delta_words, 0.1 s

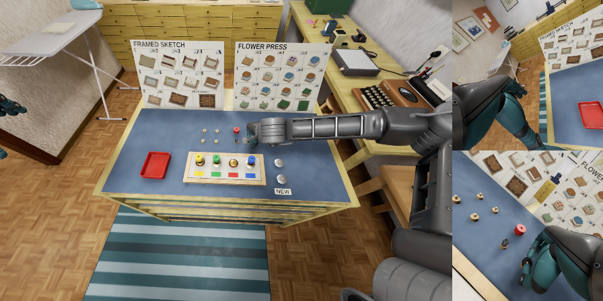R 107 545 390, 0 100 0, -16 0 99, 7, tips 18 31 106, 18 61 108, 6 44 64, -10 42 57. L -412 218 185, 0 100 0, 41 0 -91, 96, tips 15 12 123, 21 -106 124, 4 -106 125, -13 -107 122. Base. Head -24 58. Camera 1430, 0 85 53, 100 0 0

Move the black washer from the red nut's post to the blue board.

R down 6 close 7t499502499i501495498m500500500r500499501 L right 0 B500500500
